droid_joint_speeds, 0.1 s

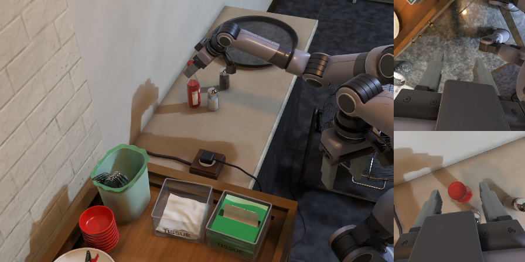R joints 13 53 33 64 26 -70 13, 381 -794 171, 37 -49 -79, -81 -58 -2, 66. L joints 127 2 -99 81 -53 90 162, 375 -33 410, 0 1 -100, -100 8 0, 52. Torso joints 201. Camera 869 479 1194, -25 -67 -69, -92 40 -5

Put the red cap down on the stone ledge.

[0.55, 0.16, -0.43, -0.39, -0.09, -0.22, 0.10, 0.30, 0.00, 0.00, 0.00, 0.00, 0.00, 0.00, 0.00, 0.44, 0.000]
